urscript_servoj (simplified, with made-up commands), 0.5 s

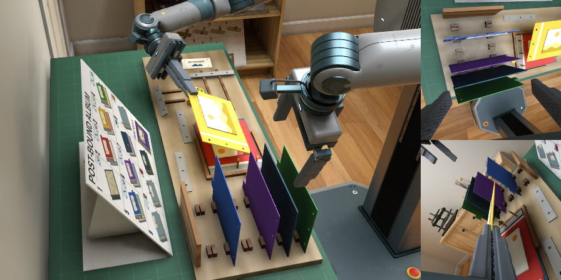R joints 55 32 -53 66 -48 82 -21, 652 -90 153, -25 94 -25, 47 -11 -88, 1. L joints -43 130 37 97 -42 67 -162, 585 326 304, -3 -36 -93, -8 -93 36, 128. Torso joints 752. Base. Camera 959 926 924, -25 -71 -66, -95 31 3
right: servoj([0.9650, 0.5529, -0.9272, 1.1436, -0.8389, 1.4272, -0.3721])
right: rq_move(253)
left: servoj([-0.7534, 2.2687, 0.6507, 1.6909, -0.7390, 1.1713, -2.8288])
left: rq_move(0)
set_torso([0.752])
set_base([0.000, 0.000, 0.0000])

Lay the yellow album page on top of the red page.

right: servoj([0.8787, 0.5198, -0.9804, 1.0234, -0.7112, 1.4755, -0.1025])
right: rq_move(255)
set_base([0.000, 0.000, 0.0004])
